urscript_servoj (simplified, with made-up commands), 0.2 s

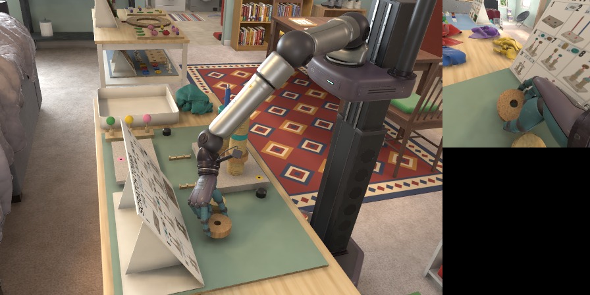R joints -31 91 -24 57 -72 -48 96, 601 327 55, -30 36 -88, 77 64 1, 49, tips 15 3 125, 15 91 126, 7 43 67, -9 40 59, -21 40 54. Torso joints 854. Base. Camera 881 1063 773, -30 -81 -51, -95 31 8
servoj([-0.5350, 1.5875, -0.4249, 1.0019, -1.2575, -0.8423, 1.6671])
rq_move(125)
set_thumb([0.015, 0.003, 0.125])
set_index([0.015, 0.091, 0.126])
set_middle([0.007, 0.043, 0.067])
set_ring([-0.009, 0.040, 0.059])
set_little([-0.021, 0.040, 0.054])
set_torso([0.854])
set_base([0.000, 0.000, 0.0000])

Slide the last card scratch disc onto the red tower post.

servoj([-0.5671, 1.4292, -0.4501, 1.1427, -1.3051, -0.8786, 1.7032])
rq_move(165)
set_thumb([0.015, 0.014, 0.126])
set_index([0.015, 0.080, 0.127])
set_middle([0.007, 0.043, 0.064])
set_ring([-0.009, 0.041, 0.057])
set_little([-0.021, 0.040, 0.053])
set_base([0.000, 0.000, 0.0001])
